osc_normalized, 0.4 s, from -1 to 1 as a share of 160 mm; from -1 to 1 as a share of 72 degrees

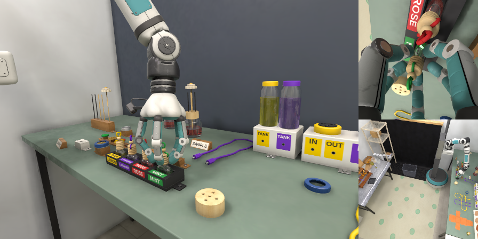R 357 -407 62, -19 -10 -98, 76 -64 -8, 32, tips 0 -24 146, 23 -7 146, 13 20 146, -15 19 146, -23 -8 146. Base. Camera 50 -743 249, 72 66 -21, 66 -75 -5

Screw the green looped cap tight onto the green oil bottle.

[-0.008, -0.008, 0.011, 0.027, -0.055, 0.000, 0.59, 0.000, 0.000, 0.000, 0.000, 0.000, 0.000, 0.000, 0.000, 0.000, 0.000, 0.006, -0.001, 0.000, 0.000, 0.000, 0.000, 0.000, 0.000]
